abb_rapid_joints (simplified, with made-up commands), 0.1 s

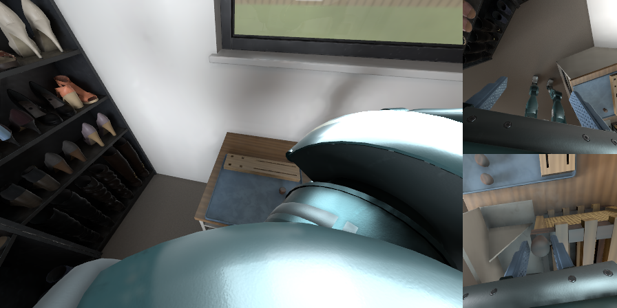R joints 72 131 -107 98 -81 58 -78, 60 -648 206, 0 0 -100, 65 -76 0, 37. L joints 122 28 -108 73 117 -96 42, 527 169 495, 0 0 -100, 0 -100 0, 110. Torso joints 483. Base. Head -42 47. Camera 89 -53 671, 51 -46 -73, -67 -74 0
T_ROB_R: MoveAbsJ [72.5,130.9,-107.5,97.7,-81.4,58.5,-78.3], v10, fine, tool0;
T_ROB_R: g_MoveTo 37.2;
T_ROB_L: MoveAbsJ [121.8,27.6,-108.1,72.7,117.3,-96.2,42.2], v10, fine, tool0;
T_ROB_L: g_MoveTo 110.0;
Set_torso [483.1];
Set_base [0.0,0.0,0.0];
Set_head [-42.0,47.0];

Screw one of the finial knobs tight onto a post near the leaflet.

T_ROB_R: MoveAbsJ [74.9,131.2,-108.0,97.3,-82.3,60.0,-107.4], v100, fine, tool0;
T_ROB_L: MoveAbsJ [121.6,27.6,-108.2,72.9,117.2,-96.0,42.2], v10, fine, tool0;
Set_torso [484.8];
Set_base [-0.1,-0.1,0.0];
